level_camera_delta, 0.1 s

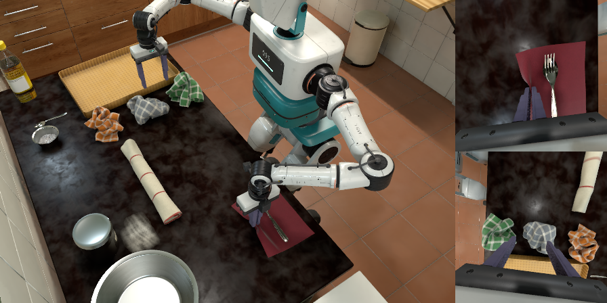R -284 968 1179, 0 100 0, -85 0 -52, 82. L 90 1113 634, -2 100 -1, 85 2 52, 6. Base. Camera 1897, 0 77 64, 100 0 0

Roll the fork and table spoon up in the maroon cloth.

R500500500 L503489502498500503498 B500500500
